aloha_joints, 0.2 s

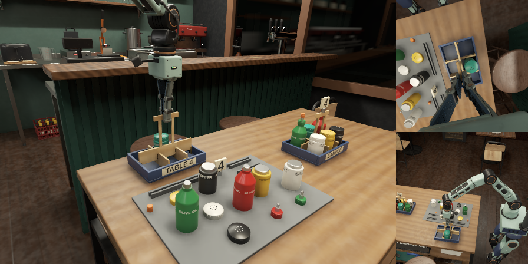R joints -13 37 8 88 -6 56 21, 551 175 175, -1 0 -100, -3 100 0, 4. Torso joints 437. Base. Camera 181 -465 416, 57 73 -37, 79 -61 2
[-0.233, 0.653, 0.131, 1.531, -0.098, 0.971, 0.367, 0.03, 0.437, 0.000, 0.000, 0.000]

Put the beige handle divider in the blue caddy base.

[-0.231, 0.661, 0.131, 1.549, -0.098, 0.936, 0.367, 0.00, 0.437, 0.000, 0.000, 0.000]
